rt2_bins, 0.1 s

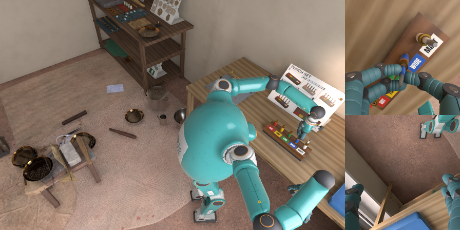R 277 -403 239, 0 0 -100, 0 100 0, 126, tips 0 -75 146, 12 74 147, -12 74 147. L 527 43 125, 2 8 -100, -42 -90 -8, 0, tips 0 10 130, 12 -9 132, -12 -1 127. Base. Camera -325 -768 1306, 5 66 -75, 100 -8 0

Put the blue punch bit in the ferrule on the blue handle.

0 128 128 128 128 128 128 0 128 128 128 128 128 128 128 128 128 128 128 126 128 128 128 255 128 128 128 128 128 128 128 128 128 128 128 128
